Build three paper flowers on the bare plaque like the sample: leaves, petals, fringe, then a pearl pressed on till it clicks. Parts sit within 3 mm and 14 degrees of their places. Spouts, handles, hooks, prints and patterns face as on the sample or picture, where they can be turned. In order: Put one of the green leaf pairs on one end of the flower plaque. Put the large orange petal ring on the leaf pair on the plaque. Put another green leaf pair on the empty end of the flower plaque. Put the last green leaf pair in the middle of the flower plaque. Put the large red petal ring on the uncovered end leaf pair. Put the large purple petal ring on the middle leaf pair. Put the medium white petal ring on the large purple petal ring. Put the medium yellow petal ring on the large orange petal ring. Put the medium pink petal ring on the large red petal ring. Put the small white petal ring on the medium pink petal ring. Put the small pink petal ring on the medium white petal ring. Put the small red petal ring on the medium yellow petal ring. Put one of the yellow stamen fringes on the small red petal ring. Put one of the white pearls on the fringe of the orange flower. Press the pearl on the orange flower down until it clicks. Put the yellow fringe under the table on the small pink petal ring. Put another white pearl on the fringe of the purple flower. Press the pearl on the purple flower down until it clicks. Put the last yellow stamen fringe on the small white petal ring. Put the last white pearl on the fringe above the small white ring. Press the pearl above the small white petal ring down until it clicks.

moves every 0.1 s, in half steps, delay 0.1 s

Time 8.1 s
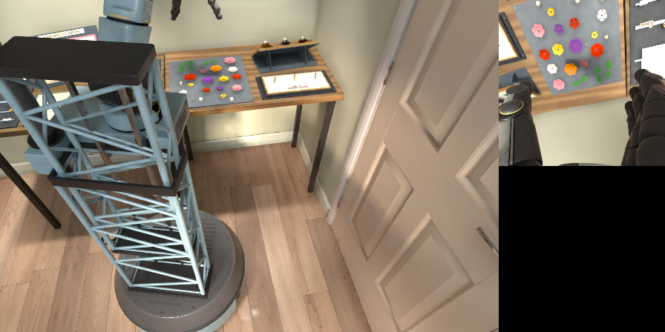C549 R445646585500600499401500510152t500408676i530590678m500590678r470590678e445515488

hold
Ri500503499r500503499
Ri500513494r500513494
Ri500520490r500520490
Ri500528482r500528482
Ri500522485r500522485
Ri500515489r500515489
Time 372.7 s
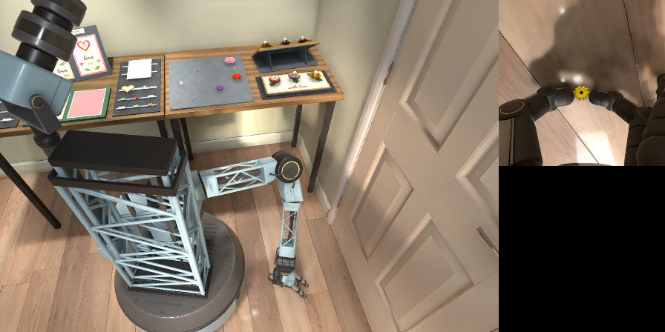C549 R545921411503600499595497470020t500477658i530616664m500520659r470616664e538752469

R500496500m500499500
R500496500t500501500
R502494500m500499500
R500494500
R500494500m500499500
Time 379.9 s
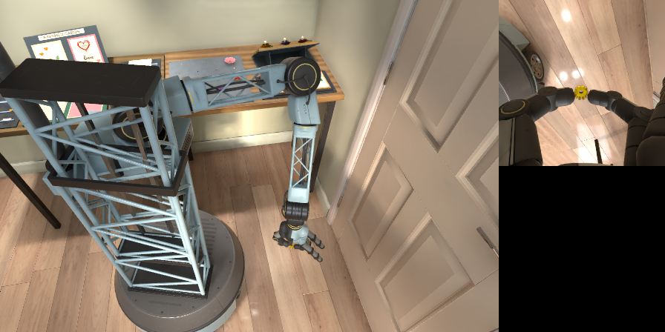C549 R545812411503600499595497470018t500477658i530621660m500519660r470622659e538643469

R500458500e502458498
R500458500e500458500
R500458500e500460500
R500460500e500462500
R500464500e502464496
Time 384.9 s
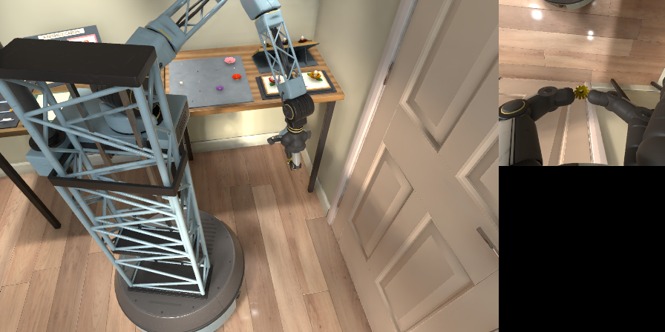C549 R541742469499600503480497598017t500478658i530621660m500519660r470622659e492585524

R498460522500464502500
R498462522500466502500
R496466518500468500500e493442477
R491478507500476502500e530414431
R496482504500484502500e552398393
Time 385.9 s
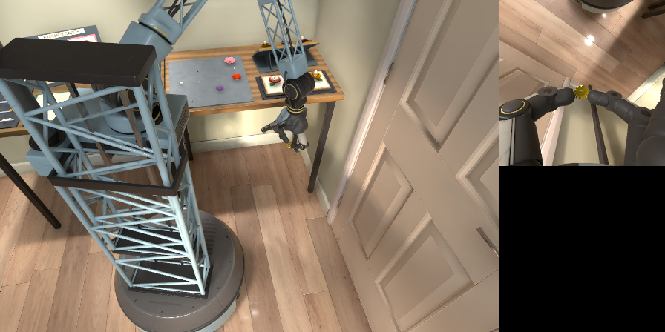C549 R539726477498600502436497577017t500478658i530622660m500518660r470622659e493556505

R498462514500470500500e495450453
R496464514500470500500e492458461
R497464512500470500500e490462467
R497464510500472500500e487464468
R497466512500472500500e487468470
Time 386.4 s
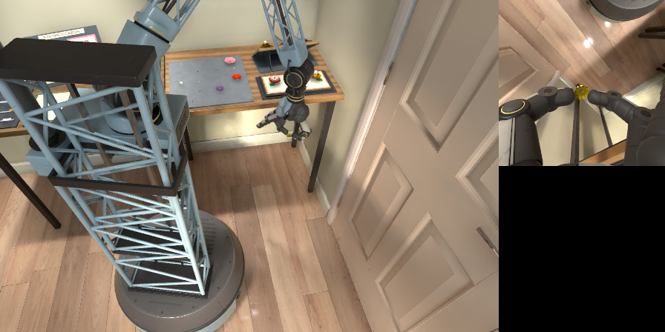C549 R538716480498600501416497554017t500478658i530622660m500518660r470622659e491544493

R497468510500474500500e487470472
R497468510500476502500e489472473
R497470508500476502500e489474473
R497470508502476500500e489474473
R495472506500478500500e491476471
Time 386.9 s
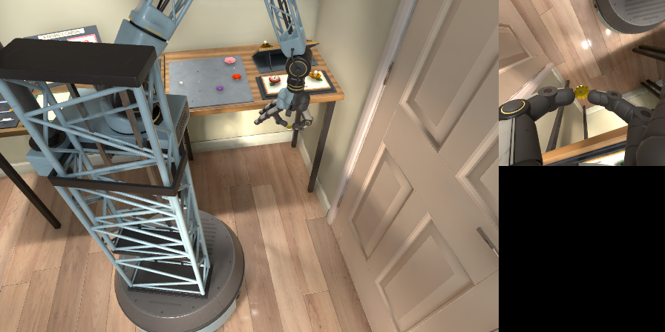C549 R538708483497600501406497534017t500478658i530622660m500518660r470622659e488535485

R497472506500480500500e493476469
R497476506500482500500e493480471
R497476506500482502500e493482475
R498480504500484502500e492486481
R500488502
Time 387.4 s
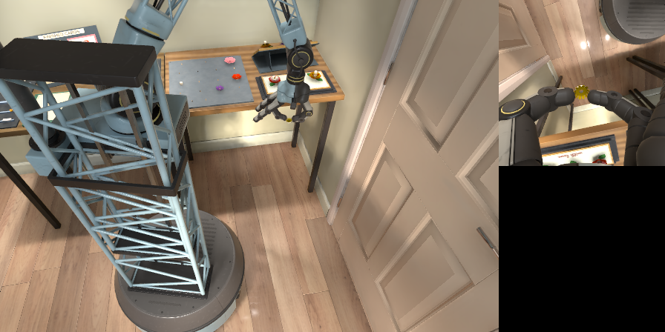C549 R537701484497600501401497515017t500478658i530622660m500518660r470622659e485529477

R498498500500498500500
hold
R500500500
R500500502
R499500508
R498500516e502500498
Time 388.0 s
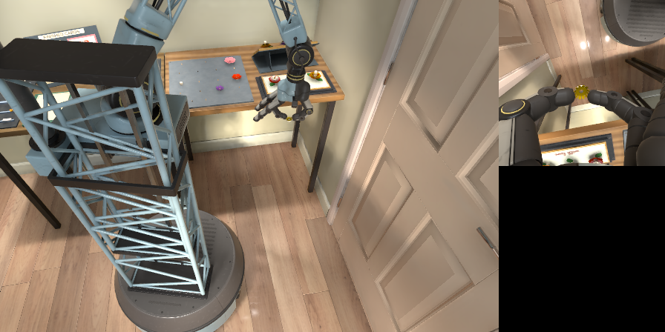C549 R537699484497600501401497511017t500478658i530622660m500518660r470622659e485528476

R497500528e504500496
R497500542e502502500
R495500558e504504504
R494500568e505506507
R494500574502500502500e505508509
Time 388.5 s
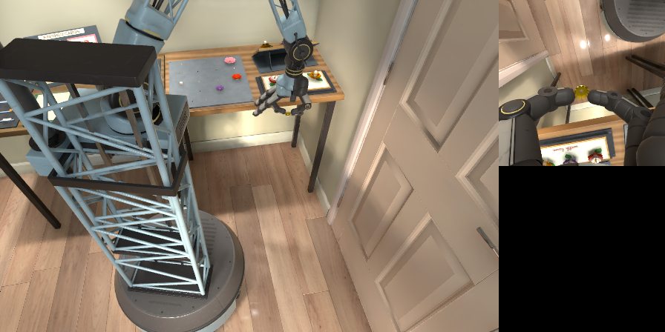C549 R536699494497600500401497511017t500478658i530622660m500518660r470622659e485529477

R493500576e500510516
R493498576
R491498576
R493500576
R494500574
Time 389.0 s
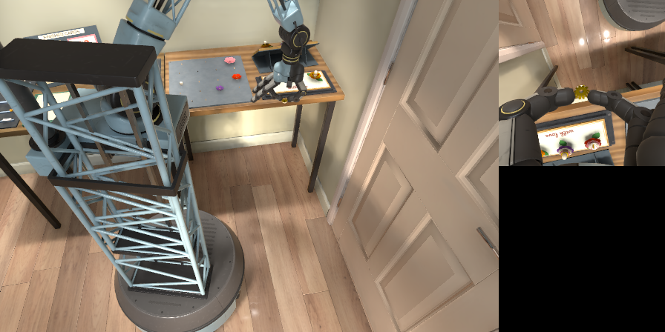C549 R534699514496600500401496511017t500478658i530622660m500518660r470622659e484532483

R494500574502500502500
R493500576
R494500574
R493500576e485520541
R492500574e487522541
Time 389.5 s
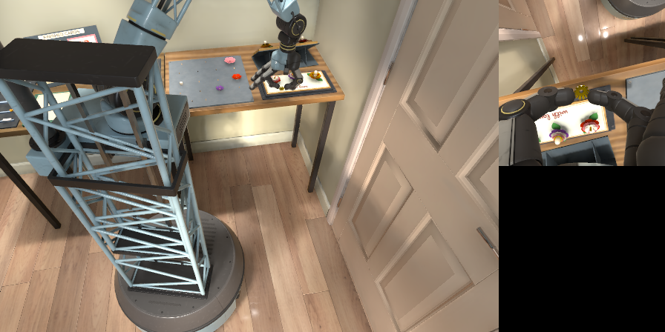C549 R533699534495600501401495511017t500478658i530622660m500518660r470622659e482536493

R494500574500498502500e490522537
R494498574
R493500576
R494502574502500500500
R492504572
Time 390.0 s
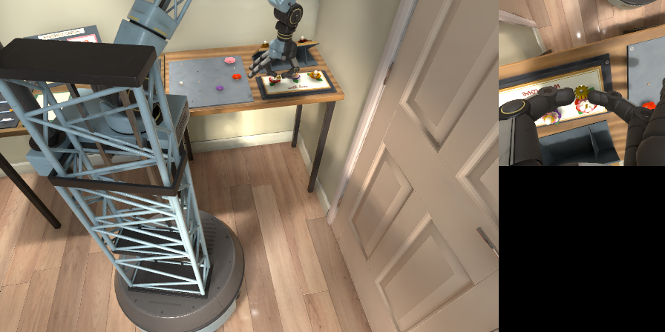C549 R531699555494600500401494510017t500478658i530622660m500518660r470622659e479543503

R495506564
R494510554
R497514542
R499516528
R498514516
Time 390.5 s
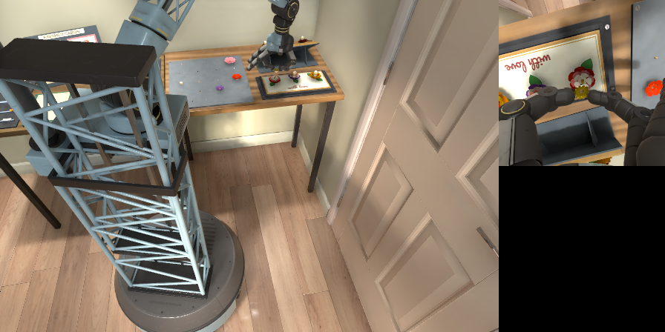C549 R529701571493600500401493510017t500478658i530622660m500518660r470622659e479550511

R499510506
R500506500
R500502500
hold
hold
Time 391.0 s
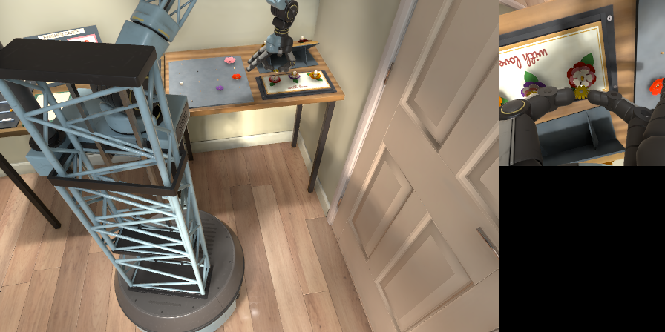C549 R529704573494600501401494510017t500478658i530622660m500518660r470622659e479552513

R496502496500502502500
R495508491500504502500
R495512489500506500500
R497514492e495504507
R498514496500502500500
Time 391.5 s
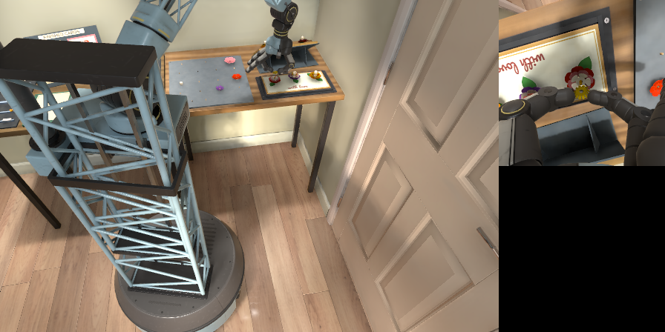C549 R529705572493600501401493513017t500478658i530622660m500518660r470622659e480552513

R498512500
R500512500
R500512498
R500514498
R500512500
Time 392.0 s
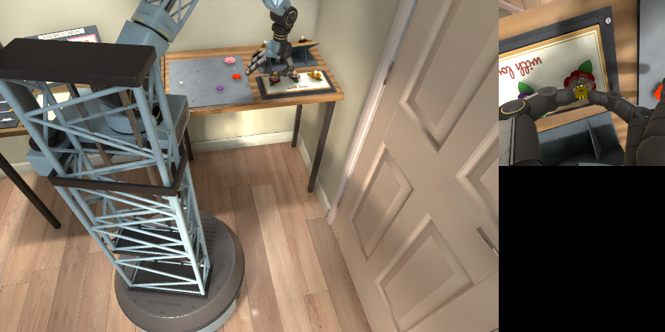C549 R528709571493600501401493514017t500478658i530622660m500518660r470622659e480554514

R500508500
hold
hold
hold
R498500500i500501499m500501500
R498502500t500498500i500502498m500503500r500501499
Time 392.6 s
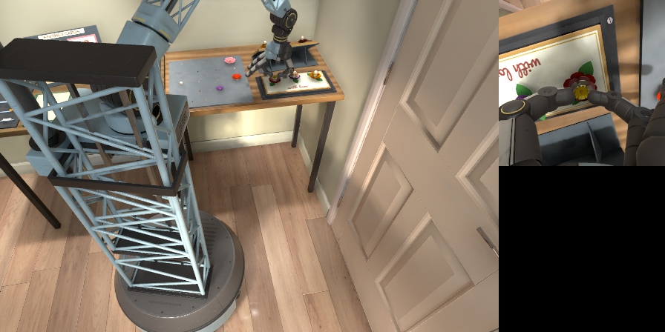C549 R528711571493600501401493514017t500478658i530622660m500518660r470622659e480556515

Rt500496500i500503498m500506500r500502498
R500498500t500495500m500506500r500503498
R500484500
R492468499500504500500
R458460499500518500500
